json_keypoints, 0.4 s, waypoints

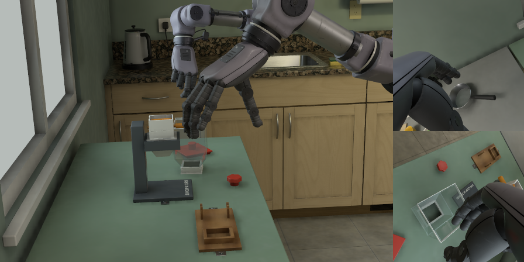R 418 -481 252, 16 -36 -92, 1 93 -36, 34, tips 15 22 125, 23 71 126, 5 71 125, -11 40 66, -27 38 59. L 592 425 389, 0 0 -100, -100 0 0, 96, tips 15 12 123, 26 -105 124, 5 -106 125, -16 -106 122, -40 -102 103. Base. Camera 903 1349 660, -26 -92 -28, -96 28 -4
{"right": {"points": [398.5, -437.5, 362.0, 417.5, -506.0, 261.5, 418.1, -455.5, 241.9], "thumb": [14.5, 22.1, 124.5], "index": [22.6, 70.9, 125.7], "middle": [5.0, 71.5, 125.4], "ring": [-11.3, 40.3, 66.0], "little": [-27.1, 37.8, 59.3]}, "left": {"points": [592.1, 424.9, 509.3, 534.2, 424.8, 389.3, 650.2, 424.9, 389.4], "thumb": [15.0, 12.0, 123.1], "index": [25.9, -105.4, 124.4], "middle": [5.0, -106.2, 125.3], "ring": [-16.1, -106.3, 121.7], "little": [-39.7, -102.0, 103.2]}, "base": [0.0, 0.0, 0.000]}

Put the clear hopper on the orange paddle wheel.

{"right": {"points": [406.8, -419.9, 356.5, 420.1, -478.4, 250.1, 422.5, -434.9, 236.3], "thumb": [15.5, 29.1, 123.5], "index": [22.6, 66.9, 124.7], "middle": [5.0, 68.5, 124.4], "ring": [-11.3, 40.3, 65.0], "little": [-27.3, 37.7, 58.7]}, "left": {"points": [592.1, 425.0, 509.4, 534.2, 425.0, 389.4, 650.2, 425.0, 389.5]}, "base": [-0.2, -0.4, 0.000]}
